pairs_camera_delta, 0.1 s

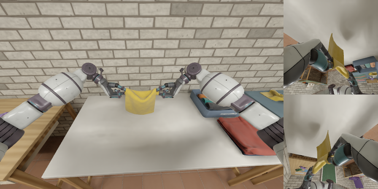R 111 -21 688, -99 10 2, 10 92 37, 0, tips 19 47 153, 25 69 154, 9 55 84. L -113 -21 688, 100 10 2, 10 -92 -38, 0, tips 17 -47 153, 26 -65 155, 9 -55 84. Base. Head 0 38. Camera 1504, 0 -79 -62

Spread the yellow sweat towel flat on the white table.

R: position x=+0 y=+13 z=+18 rotation rx=-12.0 ry=+1.4 rz=+2.3 thumb thumb_x=+2 thumb_y=+3 thumb_z=-1 index index_x=+0 index_y=-1 index_z=+0 middle middle_x=+0 middle_y=+0 middle_z=+0 | L: position x=+0 y=+12 z=+18 rotation rx=-12.0 ry=-1.4 rz=-2.3 thumb thumb_x=+4 thumb_y=-5 thumb_z=-1 index index_x=+0 index_y=+3 index_z=-1 middle middle_x=+0 middle_y=+0 middle_z=-1 | base forward=+0 left=+0 turn_left=+0.0
